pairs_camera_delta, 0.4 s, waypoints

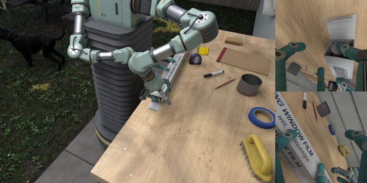R 161 -109 1037, 94 34 1, -7 21 -97, 111, tips 0 -64 146, 55 32 146, -55 31 147. L 129 27 944, 52 60 61, -85 26 46, 75, tips 0 45 147, 39 -23 146, -39 -23 146. Camera 693, 1 -75 -66

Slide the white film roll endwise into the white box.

R: position x=-1 y=+3 z=+2 rotation rx=+0.1 ry=-0.2 rz=+0.2 grip=+2 thumb thumb_x=+0 thumb_y=-1 thumb_z=+1 index index_x=+0 index_y=+0 index_z=+0 middle middle_x=-3 middle_y=-3 middle_z=-1 | L: position x=-10 y=+15 z=-17 rotation rx=-3.0 ry=-0.1 rz=+1.4 grip=-1 thumb thumb_x=+0 thumb_y=-1 thumb_z=-1 index index_x=+0 index_y=+0 index_z=+0 middle middle_x=+0 middle_y=+0 middle_z=+0
